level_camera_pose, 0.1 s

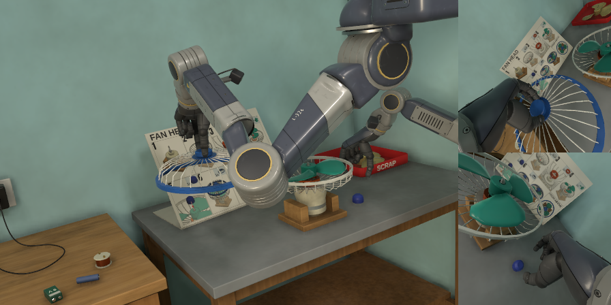R 320 447 1313, 0 100 0, -81 0 59, 34, tips 15 13 124, 15 80 126, 7 43 74, -10 40 66, -21 39 60. L -94 271 1089, 0 100 0, 15 0 -99, 33, tips 16 -22 124, 24 -71 126, 6 -71 125, -10 -43 56, -22 -42 51. Base. Camera 541, -3 25 97, 99 12 0
R580612578500600500419500559034t500500500i500500500m500500500r500500500l500500500 L477568522500600500515500401033t500500500i500500500m500500500r500500500l500500500 B500500500

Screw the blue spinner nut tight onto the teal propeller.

R580620578499600500416499554034i499500500 L477568522500600500515500401019t503462485i497521494m500519492
